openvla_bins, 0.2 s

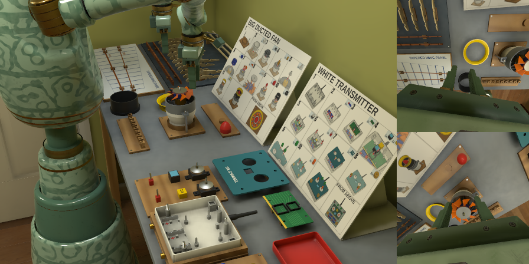R -12 -159 1681, 3 87 49, -17 49 -86, 53. L -113 -290 1868, 4 87 49, 6 48 -87, 28. Base. Camera 859, -3 -87 -49

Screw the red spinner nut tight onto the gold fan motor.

150 140 125 127 104 115 123 128 128 128 128 128 128 66 128 128 128
